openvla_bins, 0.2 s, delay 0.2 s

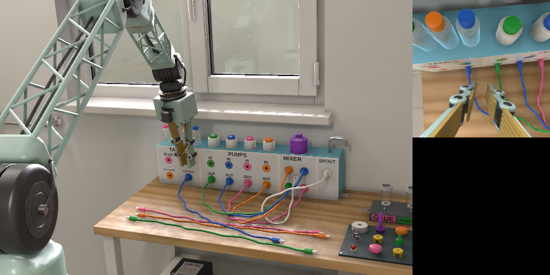R -67 75 1920, 17 88 44, 80 14 -58, 23. Camera 761, -6 -95 -29

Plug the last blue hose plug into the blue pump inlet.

143 128 99 130 156 137 87
